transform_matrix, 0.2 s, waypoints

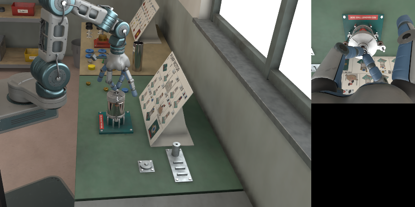R 398 -148 195, 0 0 -100, 95 30 0, 3, tips 0 -11 156, 97 0 156, 0 11 156, -101 0 154. Base. Camera -338 -1310 919, 55 66 -50, 80 -60 8
matrix: -0.299 0.954 -0.001 0.398 0.954 0.299 -0.001 -0.148 -0.001 -0.001 -1.000 0.195; gripper: 0.003; thumb: 0.000 -0.011 0.156; index: 0.097 0.000 0.156; middle: 0.000 0.011 0.156; ring: -0.101 0.000 0.154
base: 0.000 0.000 0.000

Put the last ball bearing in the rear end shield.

matrix: -0.299 0.954 0.001 0.398 0.954 0.299 -0.001 -0.149 -0.001 0.001 -1.000 0.186; gripper: 0.000; thumb: 0.000 -0.004 0.152; middle: 0.000 0.000 0.150; ring: -0.101 0.000 0.155
